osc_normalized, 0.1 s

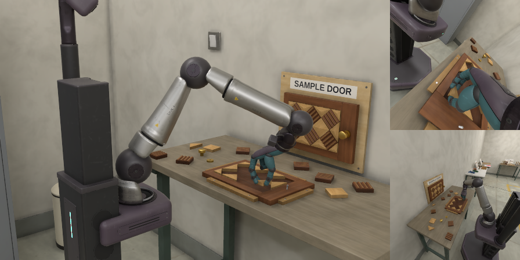R 389 -243 852, -1 0 -100, -15 99 0, 21, tips 15 29 124, 24 63 125, 6 67 125, -11 43 56, -22 42 51. Base. Camera -620 -1150 1377, 61 75 -26, 78 -63 0

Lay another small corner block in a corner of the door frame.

[0.001, 0.002, -0.017, 0.000, 0.000, 0.000, 0.87, 0.000, 0.000, 0.000, 0.000, 0.000, 0.000, 0.000, 0.000, 0.000, 0.000, 0.000, 0.000, 0.000, 0.000, 0.000, 0.000, 0.000, 0.000]
